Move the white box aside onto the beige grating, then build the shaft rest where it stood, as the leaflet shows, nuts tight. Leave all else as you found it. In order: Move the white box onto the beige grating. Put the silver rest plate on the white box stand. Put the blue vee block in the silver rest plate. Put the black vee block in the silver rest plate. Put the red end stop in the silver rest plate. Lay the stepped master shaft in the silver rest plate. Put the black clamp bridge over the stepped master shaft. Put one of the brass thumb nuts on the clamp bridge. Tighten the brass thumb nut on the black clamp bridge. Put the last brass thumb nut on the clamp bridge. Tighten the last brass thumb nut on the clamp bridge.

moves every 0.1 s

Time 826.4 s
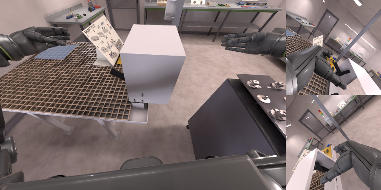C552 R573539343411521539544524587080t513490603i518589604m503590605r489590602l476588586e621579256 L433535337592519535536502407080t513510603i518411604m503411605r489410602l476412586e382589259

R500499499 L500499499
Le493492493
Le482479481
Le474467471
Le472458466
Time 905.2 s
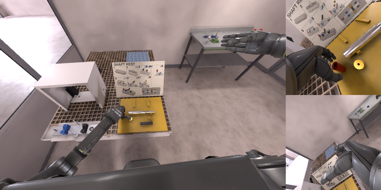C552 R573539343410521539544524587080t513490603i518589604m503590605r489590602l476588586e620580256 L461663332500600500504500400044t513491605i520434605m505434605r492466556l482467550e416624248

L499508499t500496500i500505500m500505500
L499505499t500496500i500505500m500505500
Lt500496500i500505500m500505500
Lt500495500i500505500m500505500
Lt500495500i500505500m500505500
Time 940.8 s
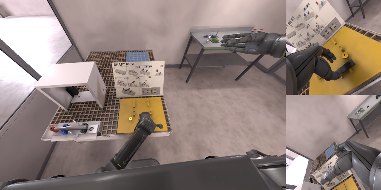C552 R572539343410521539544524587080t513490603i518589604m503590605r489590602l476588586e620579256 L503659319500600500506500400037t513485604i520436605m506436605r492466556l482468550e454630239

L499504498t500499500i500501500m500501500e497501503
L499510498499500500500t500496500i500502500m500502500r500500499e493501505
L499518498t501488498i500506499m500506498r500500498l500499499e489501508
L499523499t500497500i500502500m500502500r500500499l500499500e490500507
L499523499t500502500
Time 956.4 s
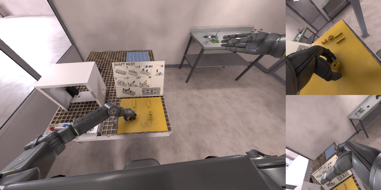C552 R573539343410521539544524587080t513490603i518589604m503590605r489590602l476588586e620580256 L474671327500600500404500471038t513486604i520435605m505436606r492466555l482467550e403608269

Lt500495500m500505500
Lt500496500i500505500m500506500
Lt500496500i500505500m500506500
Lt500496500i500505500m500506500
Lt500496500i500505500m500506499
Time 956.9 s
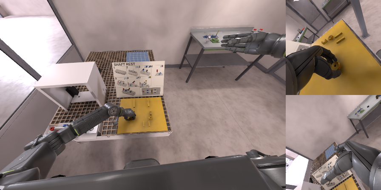C552 R573539343410521539544524587080t513490603i518589604m503590605r489590602l476588586e620580255 L474671327500600500404500471024t513480604i520443605m505444606r492466555l482467550e403608269

Lt500501500i500505500m500501499
Li499505500
Lt500494499i499502500m500504499
Lt501485497i499504499m500507498r500500498l500500498
Li499503498l501500498
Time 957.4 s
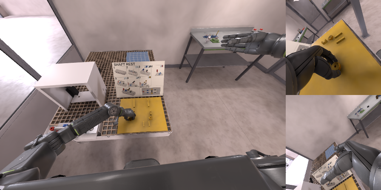C552 R573539343410521539544524587080t513490603i518589604m503590605r489590602l476588586e620580256 L474671327500600500404500471021t513480605i520446606m505446605r492466555l482467550e403608269

Lt501485496i499505498m500507497r500500497
Lt501485496l501500498
Lr500500498
Li499506498m499508497r500500498l500500498
Lr500500498l500500498
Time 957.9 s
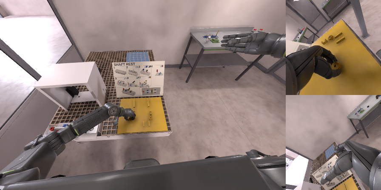C552 R573539343410521539544524587080t513490603i518589604m503590605r489590602l476588586e620580256 L474671327500600500404500471020t513478604i520446605m505446605r492467551l483467546e403608269

hold
Lr500500498l500500498
L499496499
L499491499
L495481497502499499500t500486496r500499498l500499499
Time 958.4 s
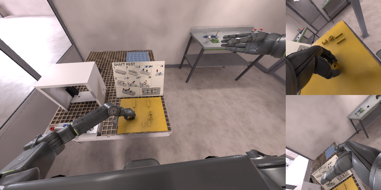C552 R573539343410521539544524587080t513490603i518589604m503590605r489590602l476588586e620580255 L474669326500600500404500471020t513478604i520446605m505446605r492467549l482467544e403608269

L487470494505496499500
L476466490508492498500
L464469485511487497500t500485496m500509497r499499499l500499499
L456474481513484497500t500483495i499507498m500510496
L450477479514482497500t500481494i499508498m500511496
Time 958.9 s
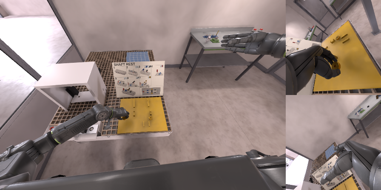C552 R573539343410521539544524587080t513490603i518589604m503590605r489590602l476588586e621580255 L463658323502599513410507458020t513478604i520446605m505446605r491465547l482465543e391603259

L447478478513481497500t501480493m500511495r500499500l500499500
L444479478512480498500
L442480477510479498500
L439480477508478499500
L438480476505477499500
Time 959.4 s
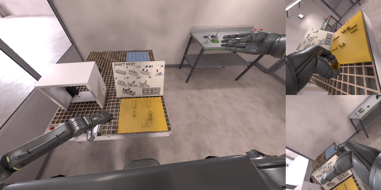C552 R573539343410521539544524587080t513490603i518589604m503590605r489590602l476588586e621580256 L440649315498596527426517435019t513478604i520446605m505445605r491464547l482465543e377590237

L436480476502477500500
L441482478499478500500
L449485481498481499500
L456487485497484499500e487440502
L461489486496485498500e489426523
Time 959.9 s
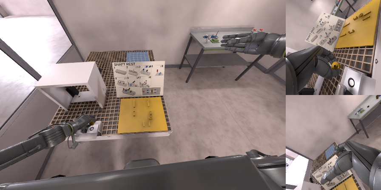C552 R573539343410521539544524587080t513490603i518589604m503590605r489590602l476588586e621580256 L418643307492597525447517417019t513478604i520446605m505445605r491464547l482465543e369568227

L459488486493484497500e495419531
L454487484491483495500e501424526
L447486482489481494500t500481494m500512495
L444486481488480494500
L447488481488481493500
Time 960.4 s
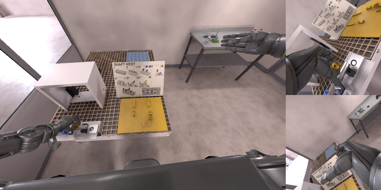C552 R573539343410521539544524587080t513490603i518589604m503590605r489590602l476588586e621580256 L401639301495599512467510406019t513478604i520446605m506445605r491464547l482465543e369541233

L453492483489483494500
L467500488491487495500
L480506493
L491507497
L496504498t500487496i500505498m499509496r500499499
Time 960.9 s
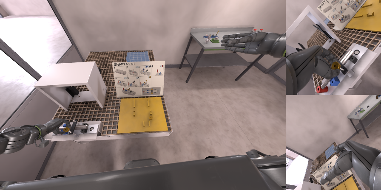C552 R573539343411521539544524587080t513490603i518589604m503590605r489590602l476588586e621579256 L389639297500600501483501402019t512478604i520446605m506445605r491464547l482465543e370535232

Lt500487497
hold
Li499504499
hold
hold
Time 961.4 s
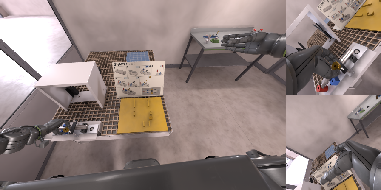C552 R573539343411521539544524587080t513490603i518589604m503590605r489590602l476588586e621580256 L388639297500600501483500401020t512479604i520446605m505446605r492464547l482465543e370535232

hold
L501499499
hold
hold
L501500499
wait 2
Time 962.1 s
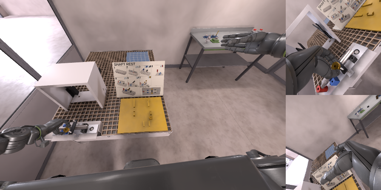C552 R573539343411521539544524587080t513490603i518589604m503590605r489590602l476588586e621580256 L389639297500600500483500401020t512479605i520446605m505446605r492464547l482465543e370535233

L501501499499500500500
L502503499
L502505499498500500500
L501506499
L500506499t501485496
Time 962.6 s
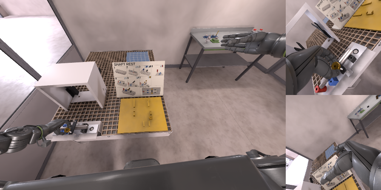C552 R573539343411521539544524587080t513490603i518589604m503590605r489590602l476588586e621580256 L389641297500600499483499402020t512479605i520446605m505446605r492464547l482465543e370536234

L500505498
hold
hold
L500500499
hold
hold
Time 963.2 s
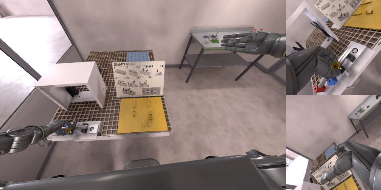C552 R573539343411521539544524587080t513490603i518589604m503590605r489590602l476588586e621580256 L389642297500600498483498402020t512479604i520446605m505446605r492464547l482465543e370537235

hold
L500503499
L500506499
L500508499
L500508498
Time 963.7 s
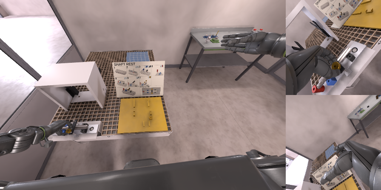C552 R573539343411521539544524587080t513490603i518589604m503590605r489590602l476588586e621580256 L389644297500600498483498402020t512479604i520446605m505446605r492464547l482465543e369539235

L500505498501500500500
L500503497502500500500
hold
L500501498501503500500t501483495m500510496
L500501499500522499500t501482494i499506498m500511495
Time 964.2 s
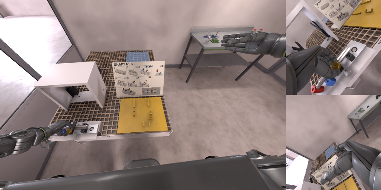C552 R573539343410521539544524587080t513490603i518589604m503590605r489590602l476588586e621580256 L389645297500600500481500402020t513478604i520446605m505446605r492464547l482465543e369541233

L500501498500540499500t501480493i499507498m500512495
L499500498500539500500
Li499506499
Lm499512495
hold
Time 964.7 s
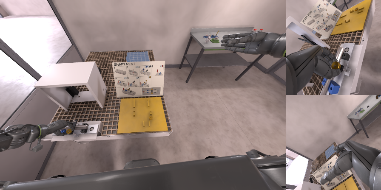C552 R573539343411521539544524587080t513490603i518589604m503590605r489590602l476588586e621579256 L389645296500600500446500416019t514478604i520446605m505446605r492464547l482465543e368544232

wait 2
Lt500490498i499504499m500506498
Lt500501500i500501500m500501500
Li500499500m500499500
L500501498t500501500i500498500m500498500
Lt500501500i500497500m500498500
Lt500503500i500497500m500497500
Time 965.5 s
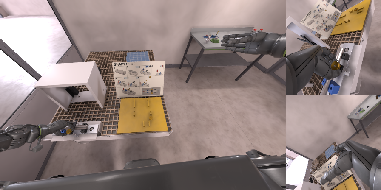C552 R573539343411521539544524587080t513490603i518589604m503590605r489590602l476588586e621580256 L389645296500600500446500416024t514480604i520444605m505443605r492464547l482465543e368544232

Lt499507500i500492500m500492500r500501503l500502502
Lt499506500l500501502
Lr500502506l501502505
Lr500501504l501501502
Lr500500503l500500501
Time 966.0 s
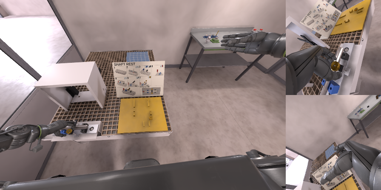C552 R573539343411521539544524587080t513490603i518589604m503590605r489590602l476588586e621580256 L389645296500600500446500416038t513486604i520436605m505435605r492466552l482467547e368544232

Lr500500502l500500501
L501499501
L503498504r500500502
L503497508l500500501
L501498512r500500501l500500501
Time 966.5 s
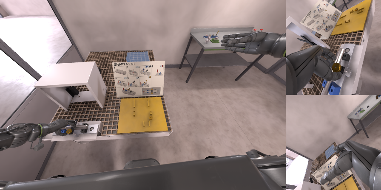C552 R573539343411521539544524587080t513490603i518589604m503590605r489590602l476588586e621580256 L390645298500600500446500416038t513487604i520436605m505435605r492465555l482467548e368544233

L500499515r500501501l500500501
L500499516t499498500l500500501
L503499516
L508499514t499491500l501500501e500505509
L513500510t500489500e500503509
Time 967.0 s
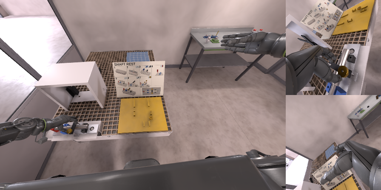C552 R573539343411521539544524587080t513490603i518589604m503590605r489590602l476588586e621579256 L390645304500600500446500416044t509493604i520436605m505435605r492466555l482467549e369545238

L517500505t502488500e501500509
L517499498t505488500
L516499491t508491500
L511499486t509496500
L505499483t509501500
